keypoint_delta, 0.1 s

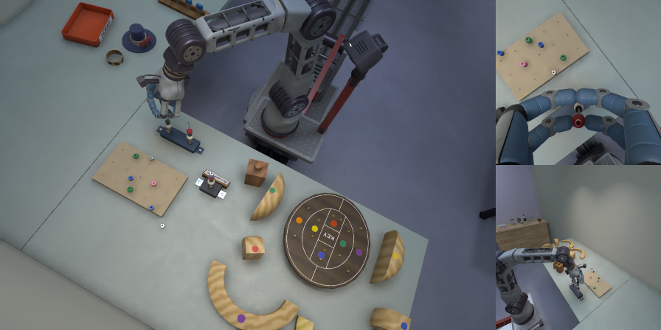R -159 820 528, -34 92 -18, -47 0 88, 0, tips 18 -8 130, 18 5 130, -18 14 130, -18 -14 131. Base. Camera 1781, 11 91 41, 99 -12 0

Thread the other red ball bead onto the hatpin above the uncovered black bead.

R500512500502500496498500504t500501500i500498499m500497499r500503499
